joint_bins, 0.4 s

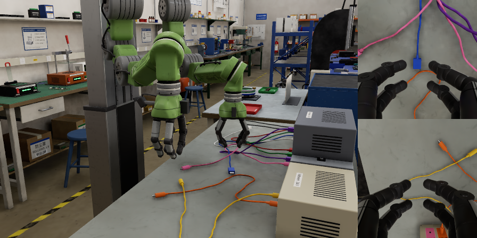R joints 41 -31 84 58 56 -143 -75, 359 -439 190, 0 0 -100, 0 100 0, 18, tips 18 -17 147, 18 17 147, -18 17 147, -18 -17 147. L joints -39 -9 63 43 42 -122 -78, 423 -77 108, 0 1 -100, 93 36 0, 33, tips 18 24 146, 18 -25 147, -18 -24 146, -18 24 147. Torso joints 801. Base. Camera 723 -1170 487, -40 88 -25, 91 41 -2

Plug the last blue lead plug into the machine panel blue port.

128 128 128 128 128 128 128 36 128 128 128 128 128 128 128 128 128 128 128 128 128 131 118 127 121 141 121 66 128 128 128 128 128 128 128 128 128 128 128 128 128 128 128 128
